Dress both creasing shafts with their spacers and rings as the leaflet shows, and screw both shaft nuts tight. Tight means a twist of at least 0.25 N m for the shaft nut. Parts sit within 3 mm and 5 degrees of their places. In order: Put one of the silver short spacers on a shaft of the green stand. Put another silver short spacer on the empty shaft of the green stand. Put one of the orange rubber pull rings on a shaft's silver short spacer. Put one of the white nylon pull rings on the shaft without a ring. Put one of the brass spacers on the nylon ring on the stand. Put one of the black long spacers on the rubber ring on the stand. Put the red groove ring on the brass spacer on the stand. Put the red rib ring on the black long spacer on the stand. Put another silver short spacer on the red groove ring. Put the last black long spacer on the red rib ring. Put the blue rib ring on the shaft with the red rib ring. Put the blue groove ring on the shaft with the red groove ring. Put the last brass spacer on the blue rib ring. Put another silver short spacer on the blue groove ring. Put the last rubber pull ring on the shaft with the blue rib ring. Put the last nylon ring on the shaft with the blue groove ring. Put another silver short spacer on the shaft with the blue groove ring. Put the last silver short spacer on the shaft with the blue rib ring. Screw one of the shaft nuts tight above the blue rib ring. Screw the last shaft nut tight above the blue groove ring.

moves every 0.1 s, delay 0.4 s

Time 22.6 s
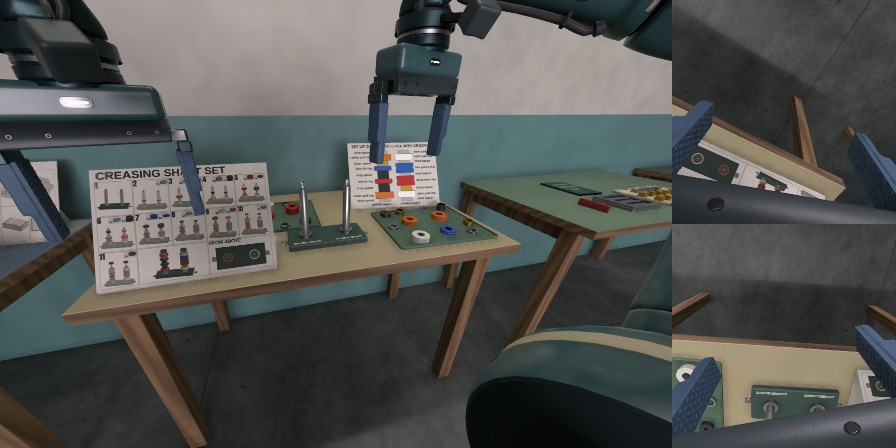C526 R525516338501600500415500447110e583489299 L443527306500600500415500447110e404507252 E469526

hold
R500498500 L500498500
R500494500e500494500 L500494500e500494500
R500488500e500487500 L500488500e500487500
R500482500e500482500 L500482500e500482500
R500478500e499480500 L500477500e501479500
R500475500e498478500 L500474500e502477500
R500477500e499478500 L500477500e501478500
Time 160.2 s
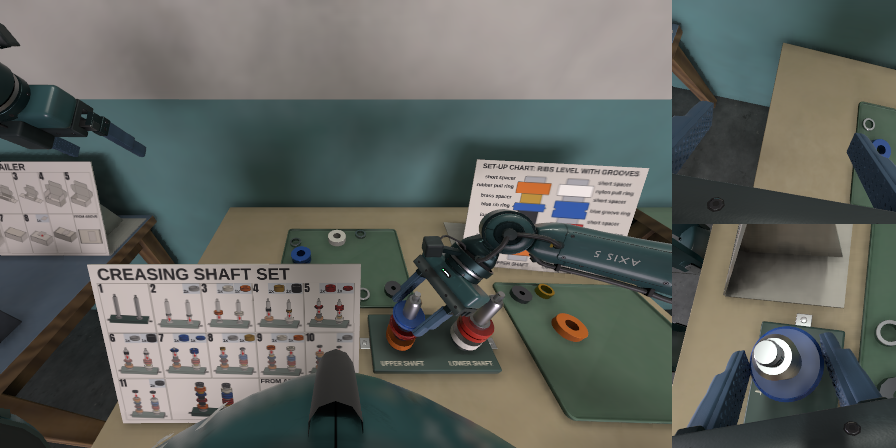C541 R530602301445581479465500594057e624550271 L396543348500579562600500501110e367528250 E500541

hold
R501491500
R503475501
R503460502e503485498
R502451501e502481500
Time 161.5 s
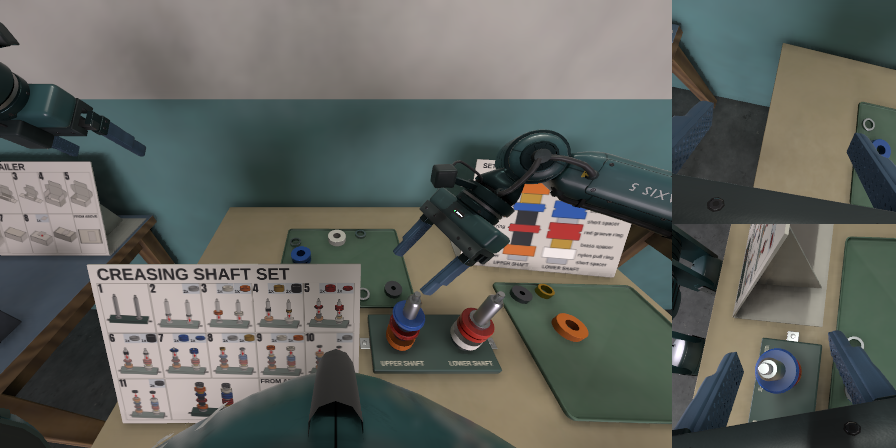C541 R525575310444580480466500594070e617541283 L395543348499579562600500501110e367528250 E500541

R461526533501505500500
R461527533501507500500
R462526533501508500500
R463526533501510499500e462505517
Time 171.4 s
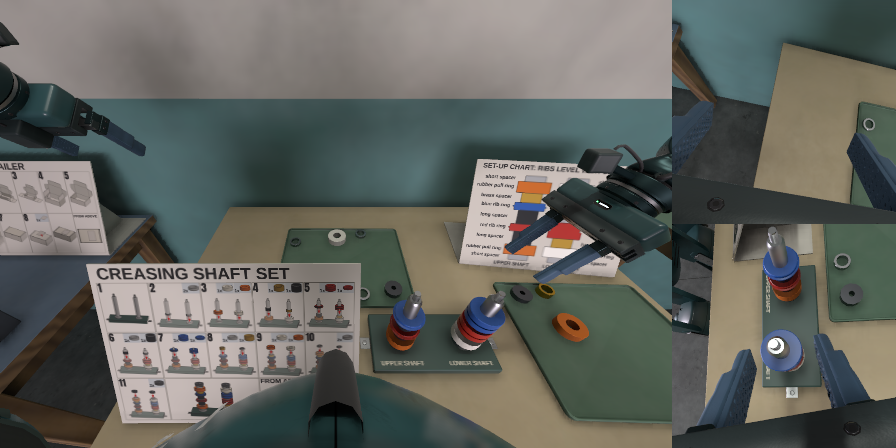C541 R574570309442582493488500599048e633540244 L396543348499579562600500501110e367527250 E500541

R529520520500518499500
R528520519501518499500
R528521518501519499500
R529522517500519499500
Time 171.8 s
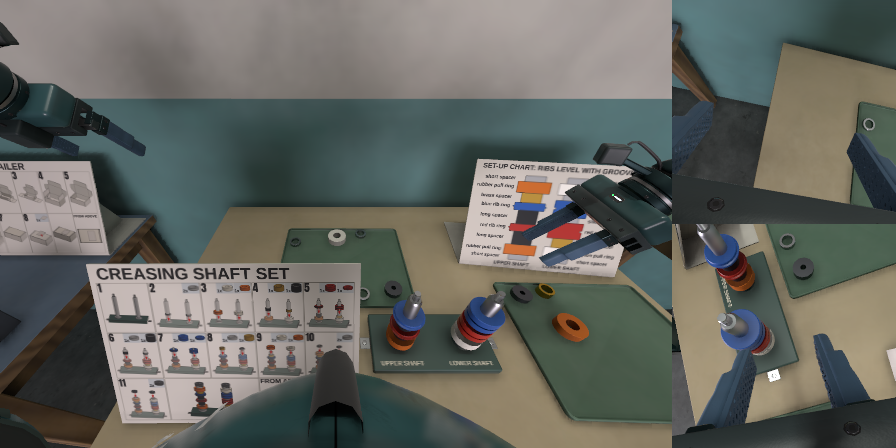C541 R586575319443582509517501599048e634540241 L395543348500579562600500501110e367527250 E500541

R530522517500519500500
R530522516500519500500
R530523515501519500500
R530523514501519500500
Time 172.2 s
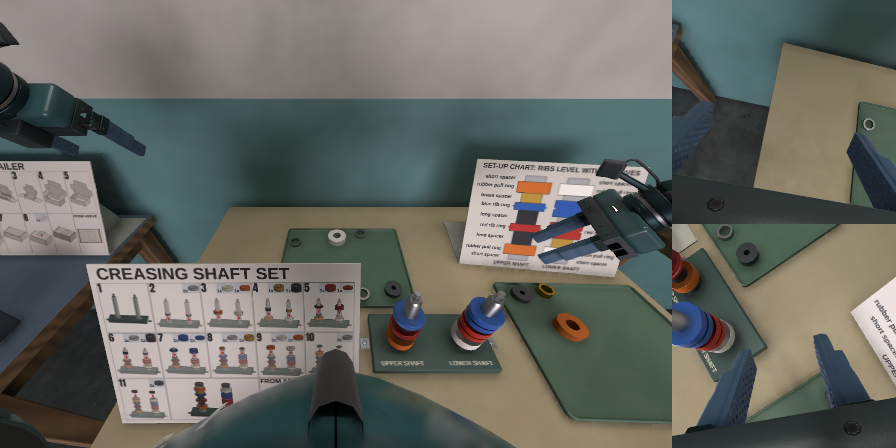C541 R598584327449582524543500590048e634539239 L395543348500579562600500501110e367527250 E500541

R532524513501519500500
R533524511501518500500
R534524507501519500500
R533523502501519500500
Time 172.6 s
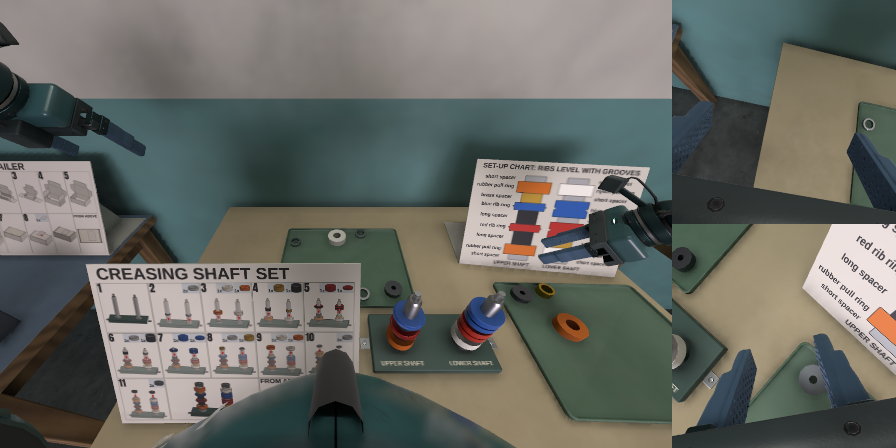C541 R611594334457582538567500574048e634540238 L395543348500579562600500501110e367527250 E500541

R533523496501518500500
R526522494501515500500
R517522494500512499500
R508517495500508499500
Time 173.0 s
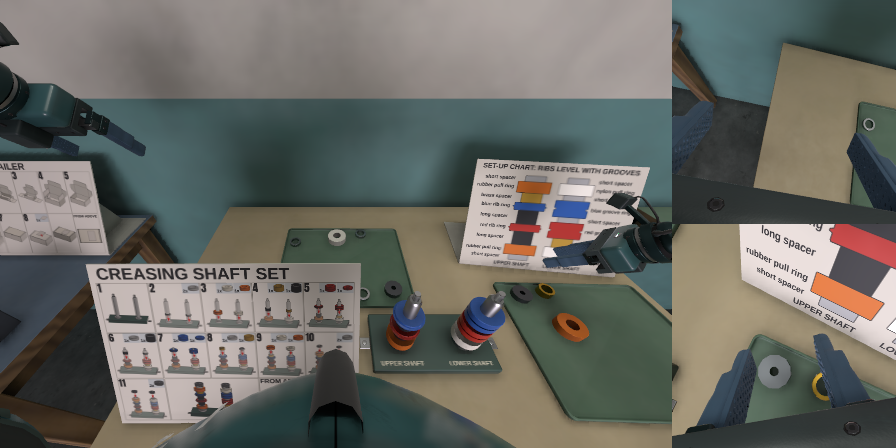C541 R626604337469581550585500552048e634540238 L395543348500579562600500501110e367527250 E500541

R503509497500504500500
hold
hold
hold
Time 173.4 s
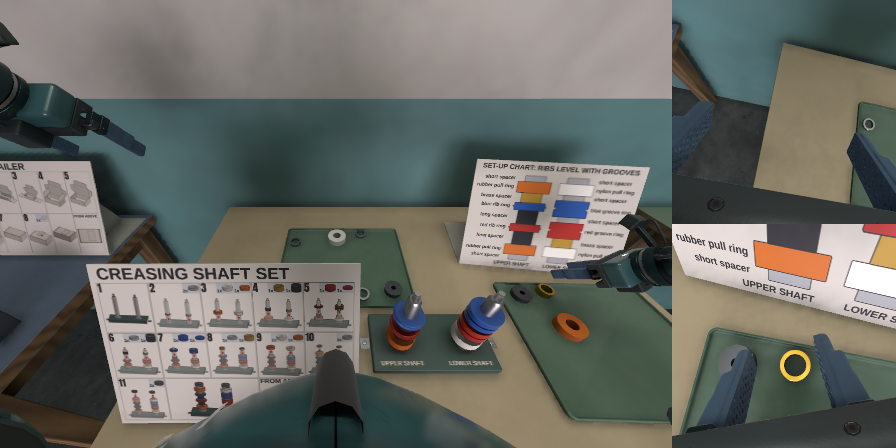C541 R634613335479581555593500536048e634540236 L395543348499579562600500501110e367527250 E500541

R499513503
R499527505
R499532504
R500530502
R500524500
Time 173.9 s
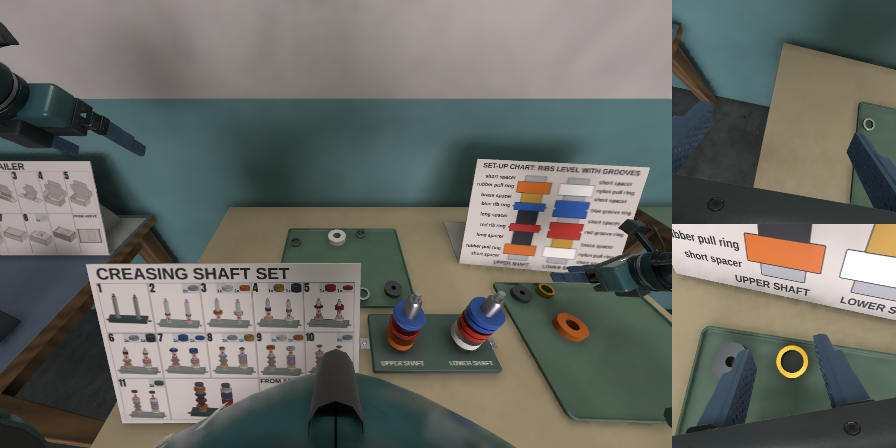C541 R634614335480581555594500535048e634541237 L395543348499579562600500501110e367527250 E500541

R500518500
R500511500
R500505500
hold
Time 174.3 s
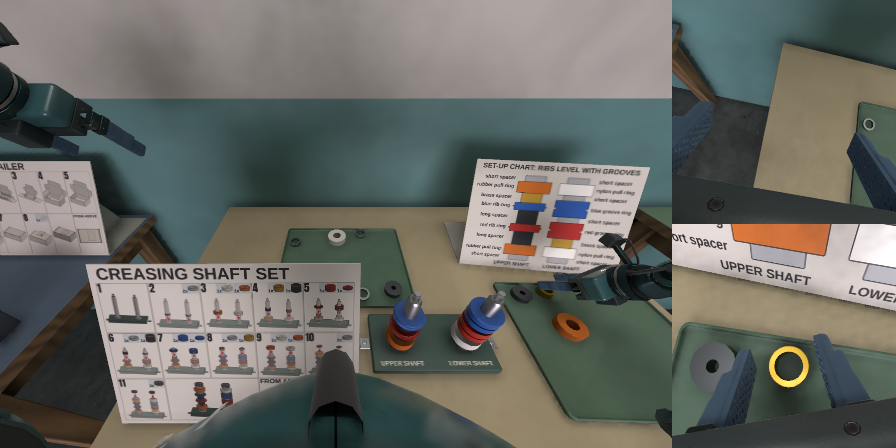C541 R634628337479581555594500535048e633545243 L395543348499579562600500501110e367527250 E500541

R500500500
R500500500500499500476
hold
hold
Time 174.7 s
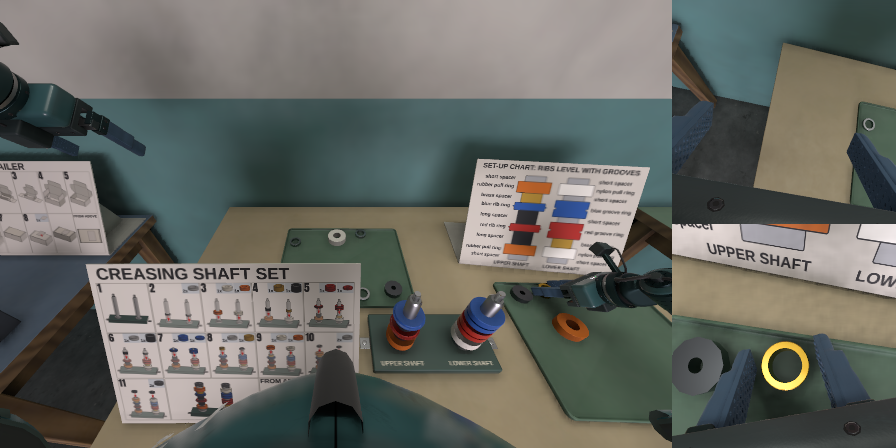C541 R634632337479581555594500535048e633546244 L395543348499579562600500501110e367527250 E500541

hold
R500498500
R500491500
R500481500
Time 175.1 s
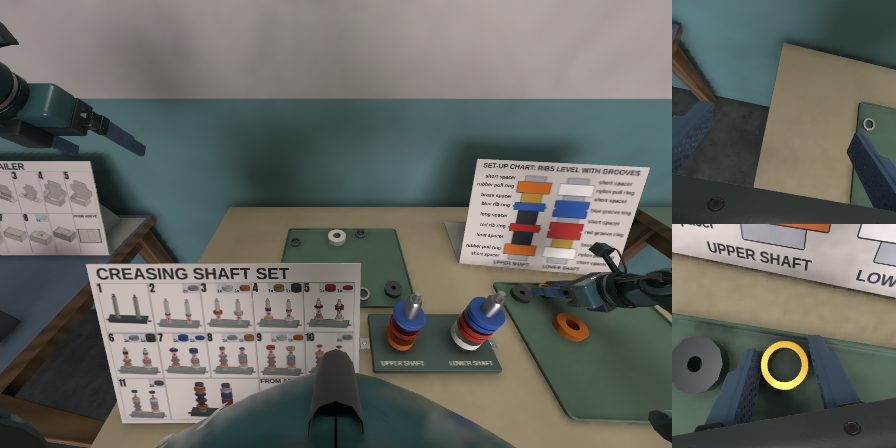C541 R634632337479581555593500536035e633547244 L395543348499579562600500501110e367527250 E500541

R500473500
R500469499
R500470499
R500474499
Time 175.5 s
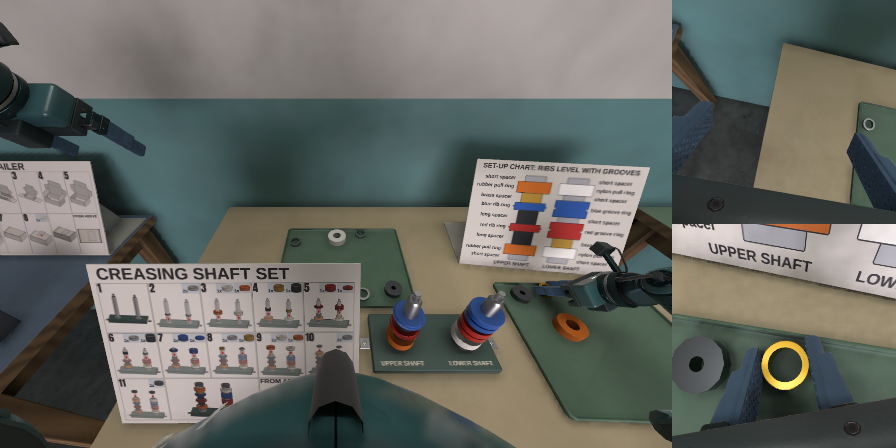C541 R634629337479581555593500536035e633545243 L395543348499579561600500501110e367527250 E500541

R500485500
R500495500
hold
hold
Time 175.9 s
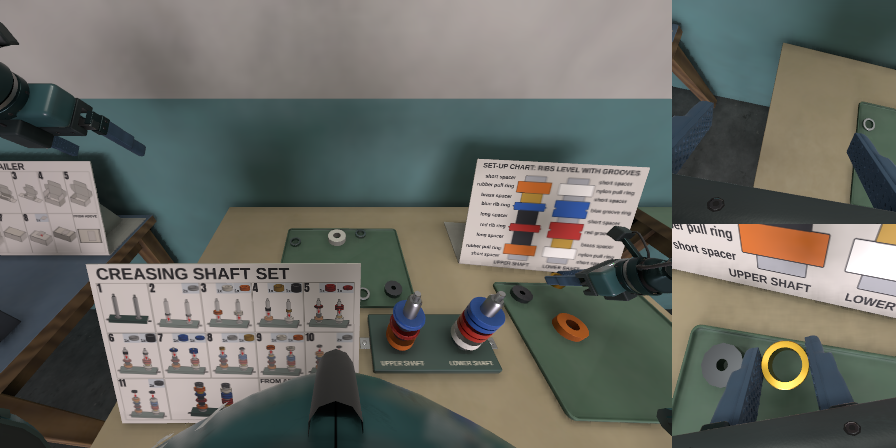C541 R634617336479581555593500536035e634541238 L395543348499579562600500501110e367527250 E500541

R490492508500496500500
R479485517499492500500
R467482522498488499500
R460482523499486499500
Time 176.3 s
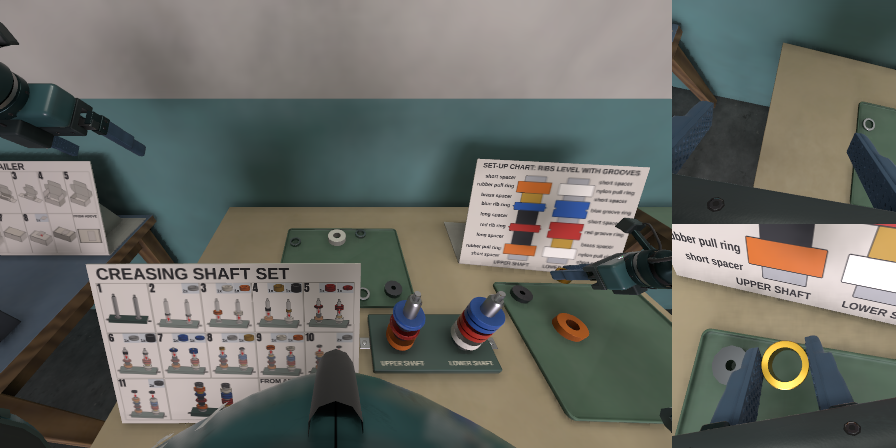C541 R634614336479581555593500536035e634540237 L395543348499579562600500501110e367527250 E500541

R455482519499484499500
R452482513498483499500
R451482503498483499500
R451481495498483499500
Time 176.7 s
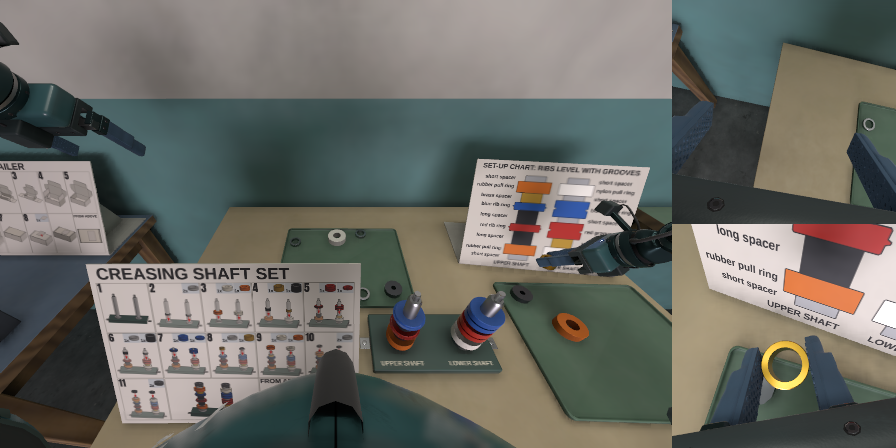C541 R621607344471582550586500551035e633544244 L395543348499579561600500501110e367527250 E500541

R453481486498482499500
R455482480499482500500
R457483475499482500500
R458483471499482500500
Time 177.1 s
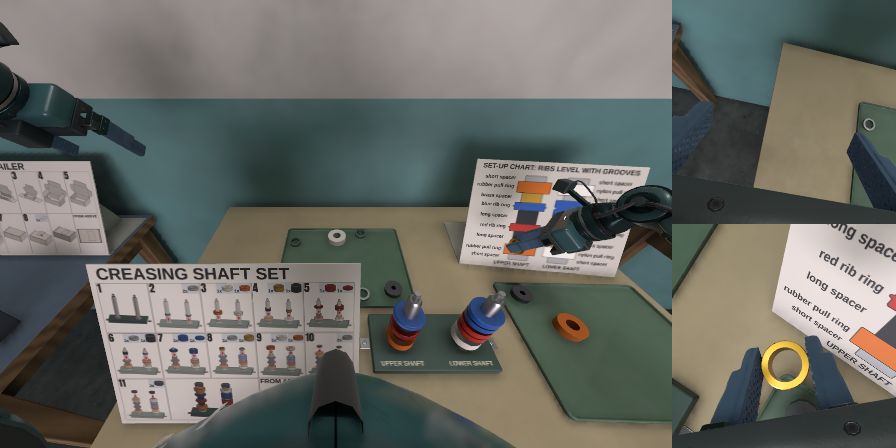C541 R600599346462584539571499571035e632545251 L395543348499579561600500501110e367527250 E500541

R459484469500482500500
R460484468500482501500
R459483467500483502500e501495499
R459484467500483502500e500495502
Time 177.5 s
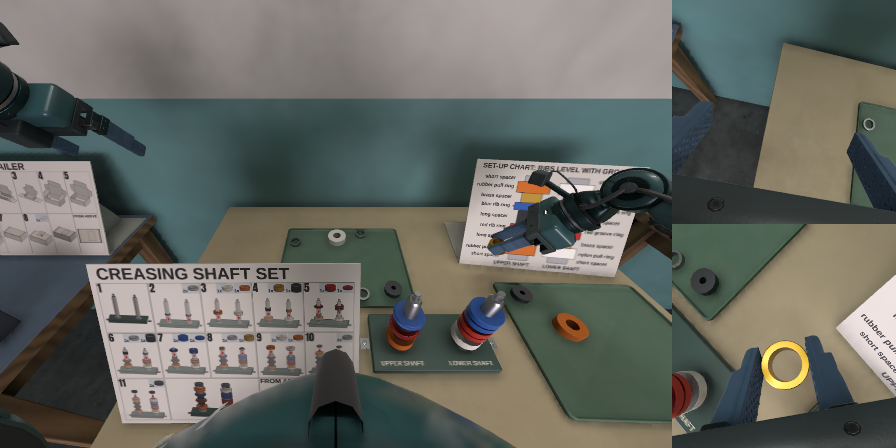C541 R581591335454585526549500587035e632544250 L395543348499579562600500501110e367527250 E500541

R459484468500484502500
R458485470500485503500
R456485472500486503500
R455485474500487503500
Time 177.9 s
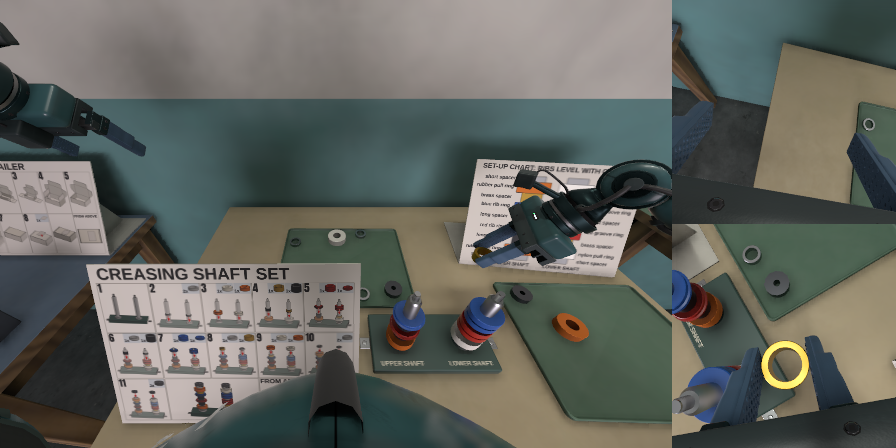C541 R564585321448584514525499597035e632543250 L395543348499579562600500501110e367527250 E500541

R456488478500491503500
R458493482499495502500e491503527
R467502488e493502522
R477510493500499501500
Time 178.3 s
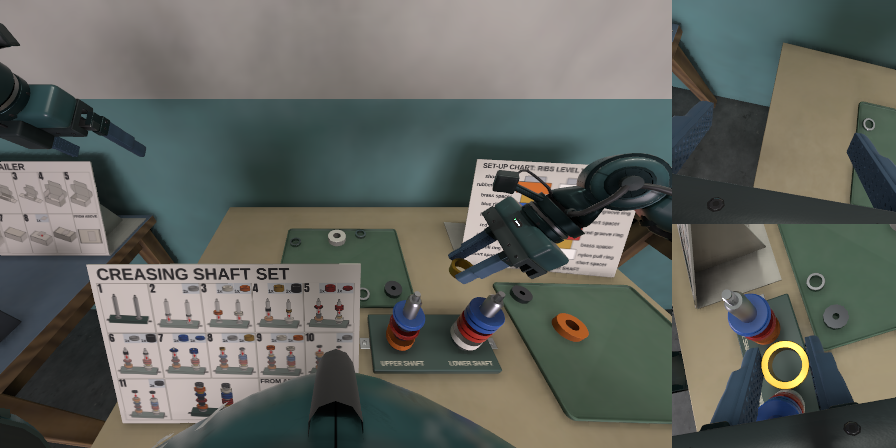C541 R545578308443582503504499600035e631544256 L395543348499579561600500501110e367528250 E500541

R488508497
hold
hold
hold
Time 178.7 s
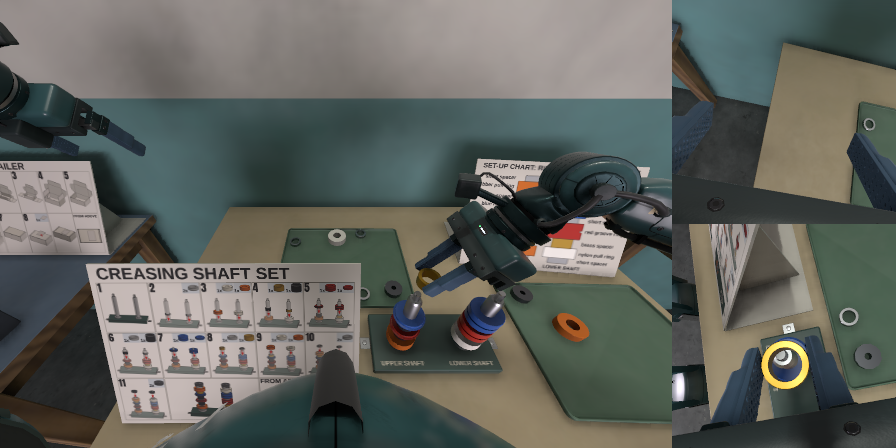C541 R531578302442581499499500600035e628545265 L396542348499579561600500501110e367527250 E500541

hold
hold
R501501500
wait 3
R500506499
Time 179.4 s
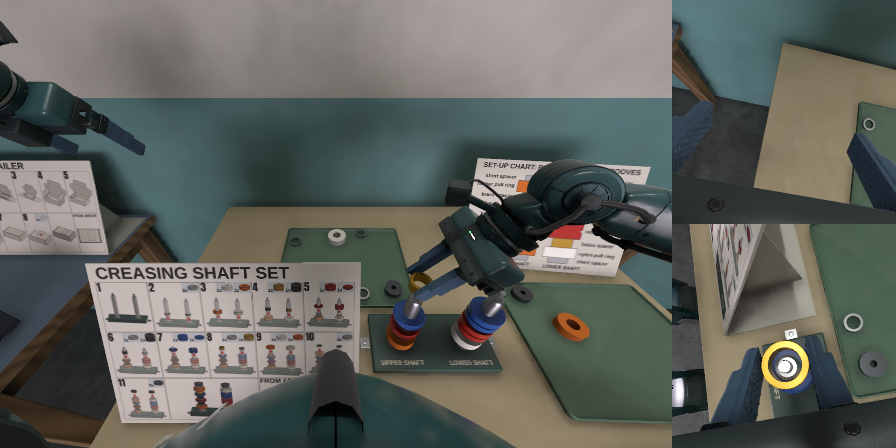C541 R530579302441581499499500600035e627545266 L396542348499579562600500501110e367527250 E500541

R499512497
R499515497
R500516499
R500517500
R500517500
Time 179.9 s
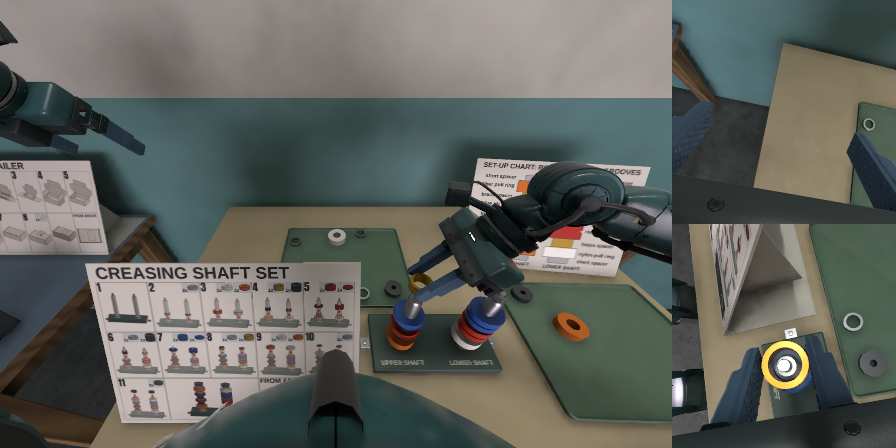C541 R530581302441581499499500600035e627546265 L395542348499579562600500501110e367527250 E500541

R501520500
R501523500
R500520500
R500514500
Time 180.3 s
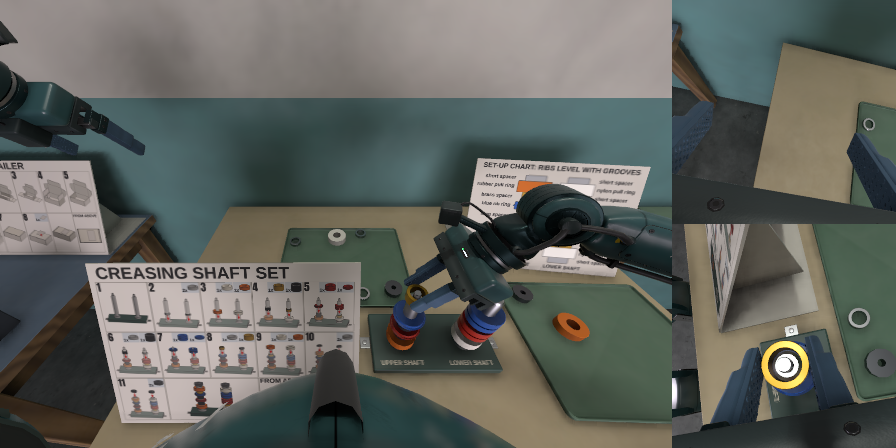C541 R530588301441581499499500600035e627548265 L395542348499579562600500501110e367527250 E500541

R500507500
hold
hold
hold
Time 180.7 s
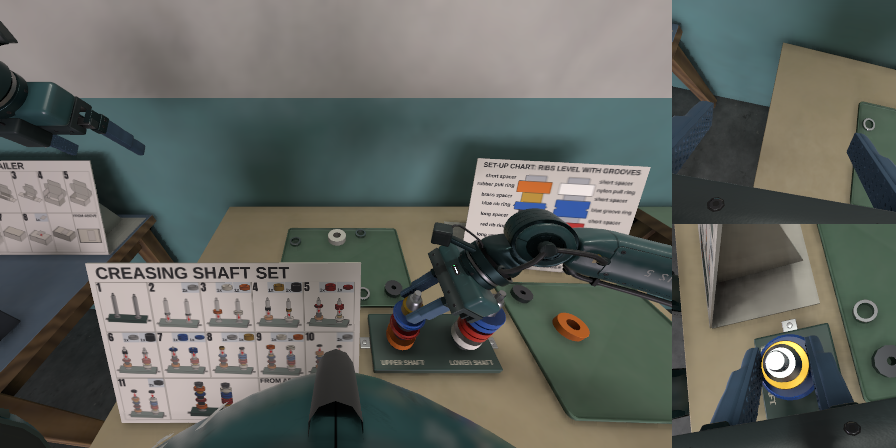C541 R530597301441581499499500600035e627551264 L395542348499579562600500501110e367527250 E500541

R501502500499500500514
R501502500499500500513
hold
hold
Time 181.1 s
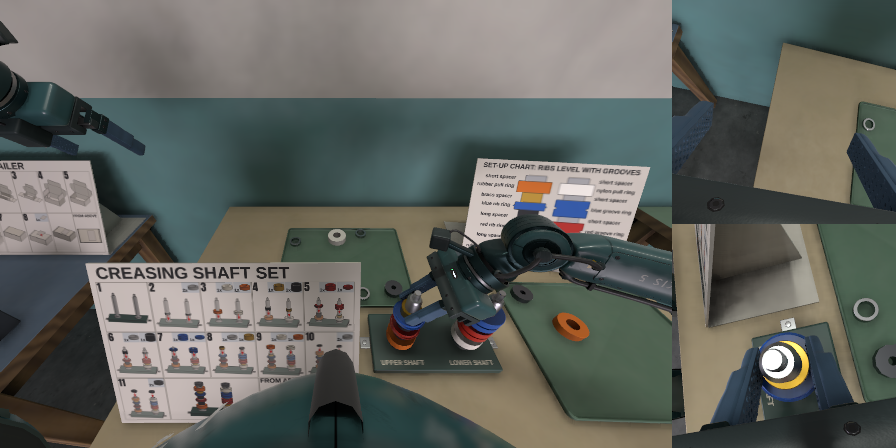C541 R530597301441581500499499600035e627551264 L396542348499579562600500501110e367527251 E500541

R501491499
R503476500
R503462501
R502454500
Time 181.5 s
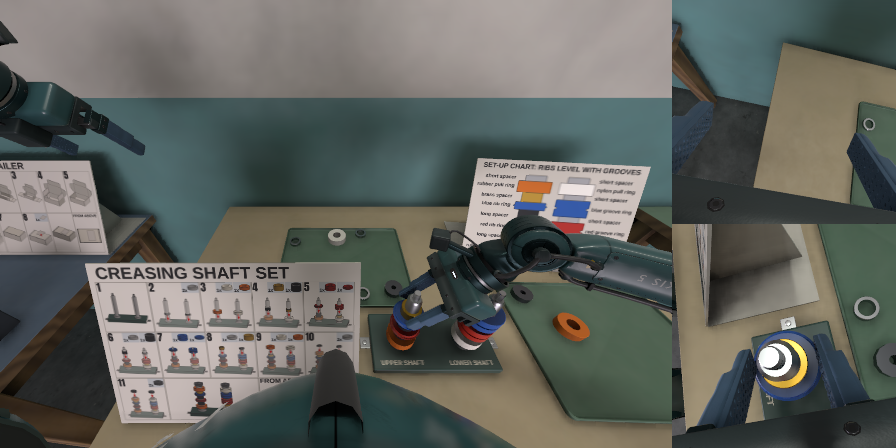C541 R530598301441581499499500600048e627551264 L395542348499579562600500501110e367527250 E500541

R498455503500496499500e494486514
R493465509500488496500e488491530
R487483516501484494500e477496543
R484503520501484493500
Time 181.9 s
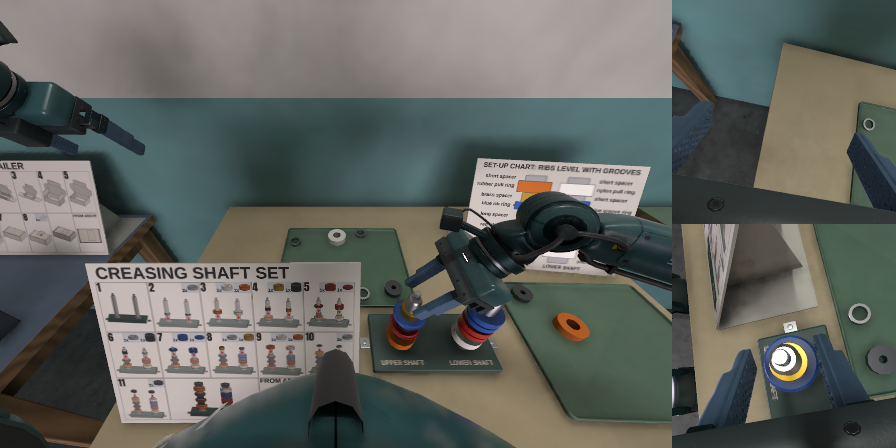C541 R531583301441581499499500600048e628547264 L395542348499579562600500501110e367527250 E500541

R484515521501484493500
R486520519502483493500
R488520517502483494500
R490520515502483496500
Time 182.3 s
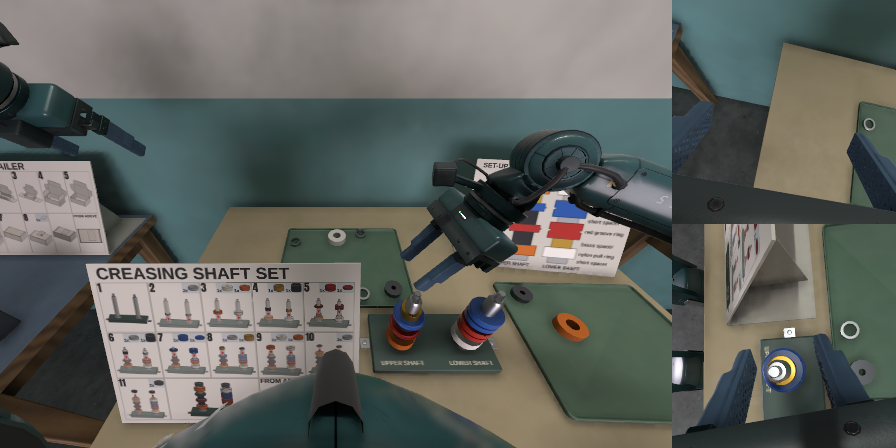C541 R526576307449585489479500598048e620545279 L396543348499579562600500501110e367527250 E500541

R492519514502483497500
R493518512502483497500
R493517511502482498500
R494517510501482499500
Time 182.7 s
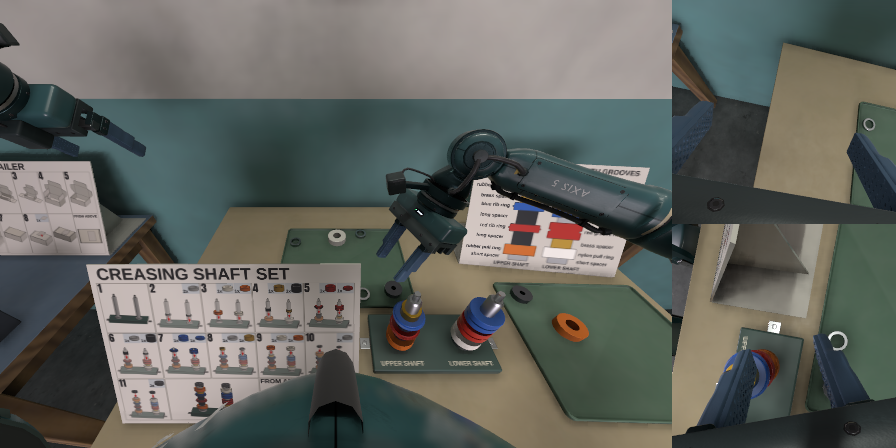C541 R521584315461590479454501589048e608548292 L395543348499579561600500501110e367527250 E500541

R495517510501483500500
R496517509500483500500
R496517509500482500500
R496517509500482501500
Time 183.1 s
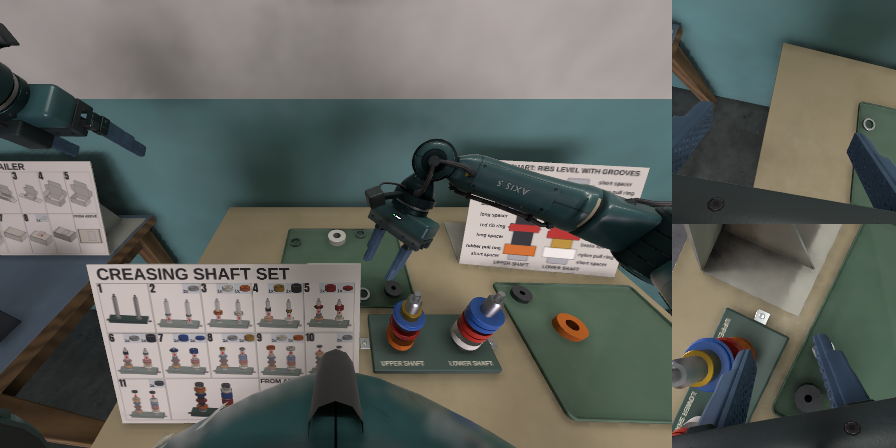C541 R518592320470591472432501574048e599551298 L395543348499579562600500501110e367527250 E500541

R497518508500482501500
R498520508500482500500
R498521507500483500500
R498522506500484500500
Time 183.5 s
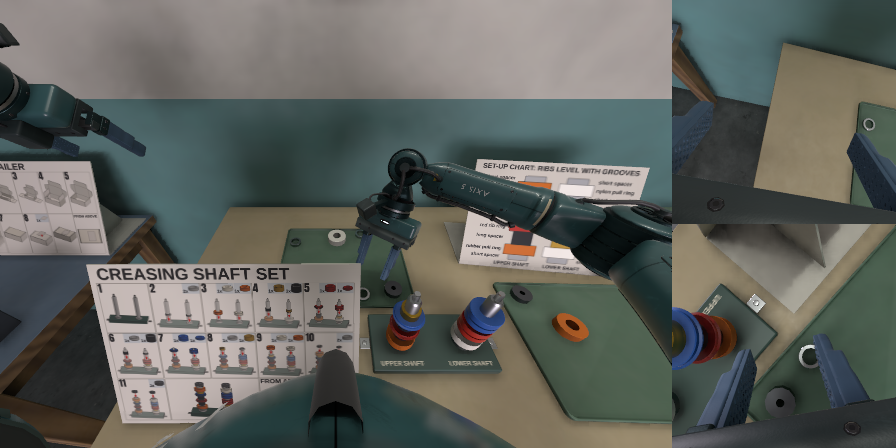C541 R516599324478591464415500553048e591554302 L395543348499579562600500501110e367527250 E500541

R499523505500485500500
R500522504500488500500
R500516502501492500500
R500508500
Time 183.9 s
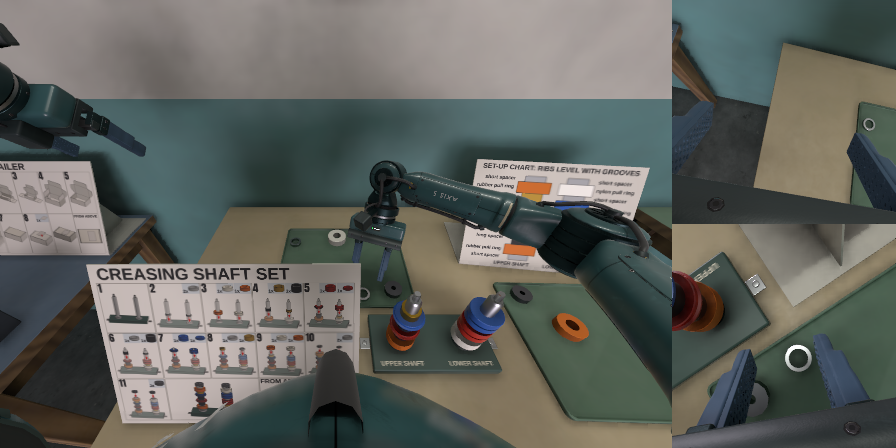C541 R515608327487590459404500529048e583558305 L395543348499579562600500501110e367527250 E500541

hold
R500500500
hold
R500507501
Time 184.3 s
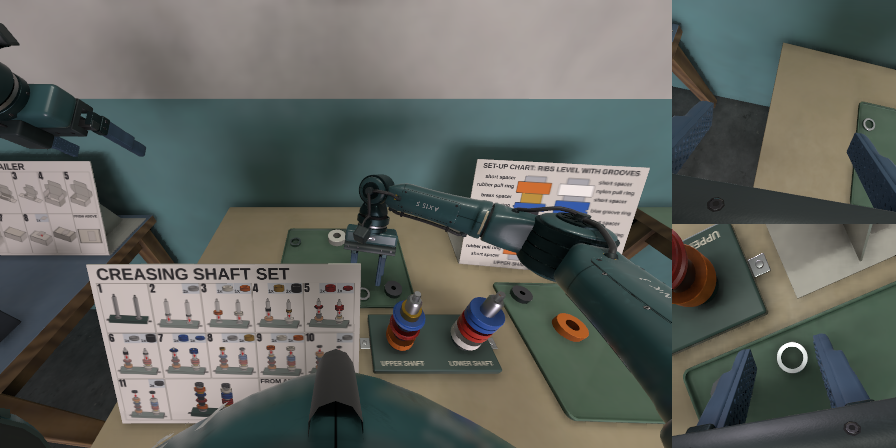C541 R515615328493591458401500517048e579560306 L395543348499579562600500501110e367527250 E500541

R500520502500500499500
R500529502
R500531502
R501527501
R500520500
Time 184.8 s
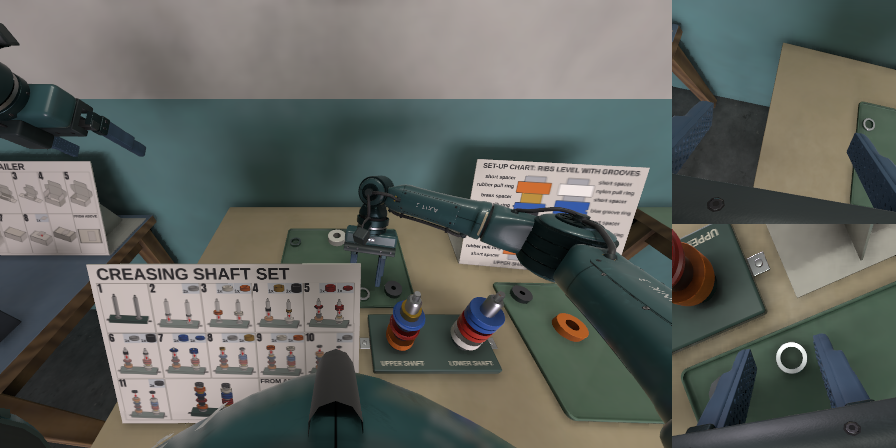C541 R515617328493591458401500517048e578562306 L395543348499579562600500501110e367527250 E500541

R500513500
R500507501
R500503500
R500501500
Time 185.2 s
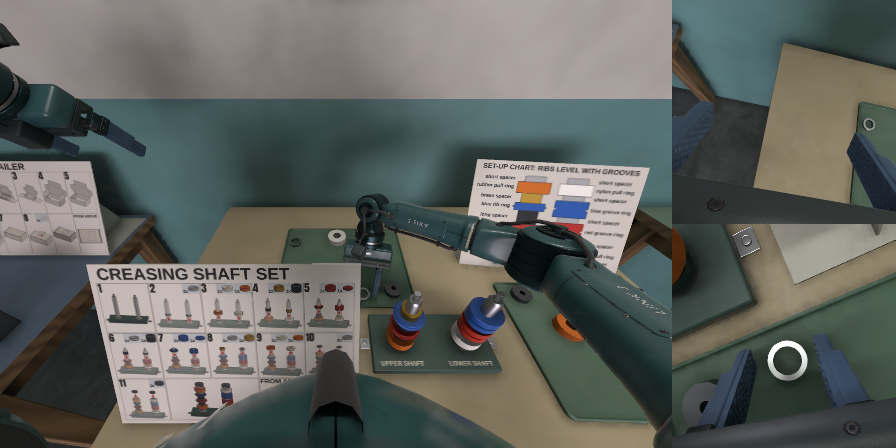C541 R515630329493591458401500517048e576567305 L395543348499579562600500501110e367527250 E500541

R500500500500500500476
R500500500
hold
hold
